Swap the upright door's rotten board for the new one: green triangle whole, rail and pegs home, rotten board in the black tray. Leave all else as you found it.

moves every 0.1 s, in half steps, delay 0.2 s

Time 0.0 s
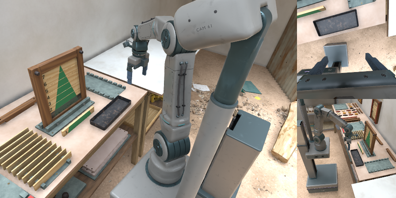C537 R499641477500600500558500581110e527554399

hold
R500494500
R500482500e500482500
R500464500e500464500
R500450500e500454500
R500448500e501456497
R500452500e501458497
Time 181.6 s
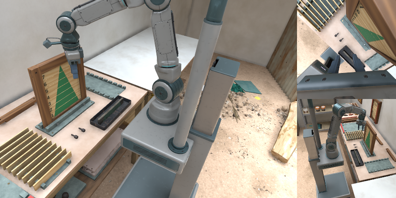C537 R429634454500600500463500593037e509539457

R520584475500538500500
R518584476500538500500
R517586478500538500500e456518509
R514588481500540500500e450522509
R509588486500540500500e443524503
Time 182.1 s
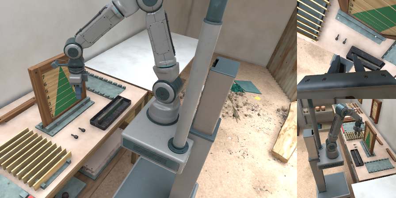C537 R434656447500600500497500600037e500542459

R507588491500538500500
R504590494500538500500
R504588499501538502500
R502576499501534502500
R500558500500526500500
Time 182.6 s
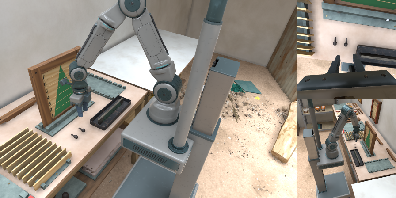C537 R436680444501600500532500595037e483550458

R500532500500514500500
hold
hold
hold
R499528498
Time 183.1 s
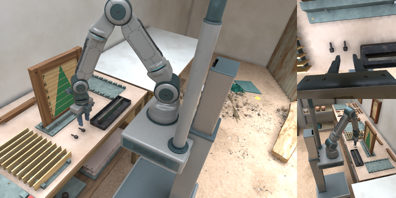C537 R436690444500600500547500589037e477554455

R499554496
R499566496
R499560498
R502544499
R499528498
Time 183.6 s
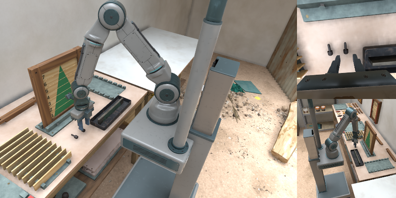C537 R436701444500600500546500589037e467562453

R500514500
hold
hold
R500498500500500500464
hold
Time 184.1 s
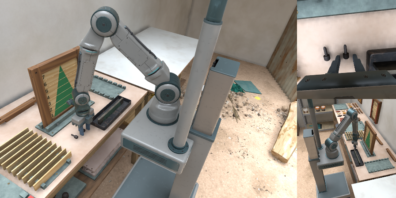C537 R436707443500600500546500589037e465565451

hold
hold
hold
hold
R501464502
R500428506
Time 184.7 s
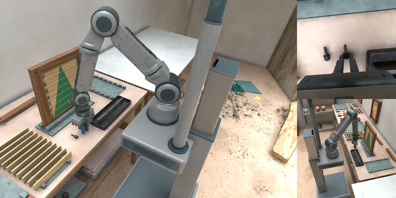C537 R436706443500600500546500589015e465565451

R501404523
R502400542
R501402558
R502406566
R501408568
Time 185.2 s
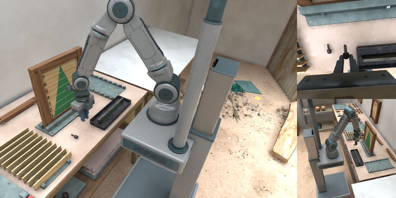C537 R437683451500600500546500589015e483551460

R501408568
R501406568
R503408568
R502408570
R502408570
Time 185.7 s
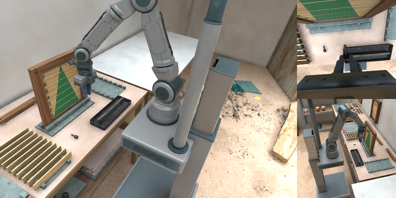C537 R437661467500600500546500589015e499543463

R502408570
R501408568
R499408569
R495412569
R481434561
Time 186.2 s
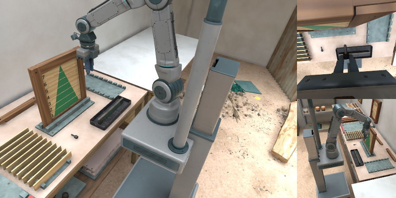C537 R438637485500600500546500589015e512539461

R469460547
R476484527
hold
R500500500
hold
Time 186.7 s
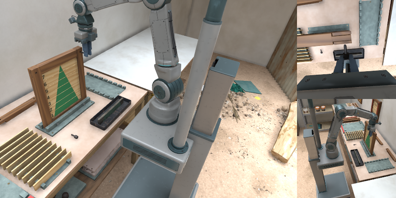C537 R434624498500600500546500589015e511539464

hold
hold
R490500506
R480500510e487508520
R484502509
